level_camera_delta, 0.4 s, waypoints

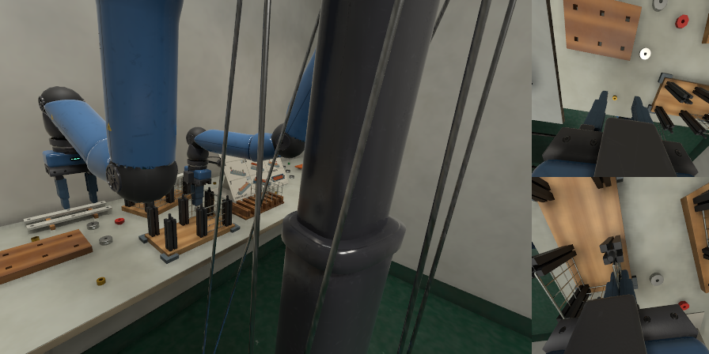R -221 352 791, -2 100 -3, -76 0 65, 6. L -438 257 544, 0 100 -1, 65 0 76, 45. Base. Camera 439, 2 30 95, 100 -7 0

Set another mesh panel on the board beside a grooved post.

R500503500500500500514 L500500500 B500500500
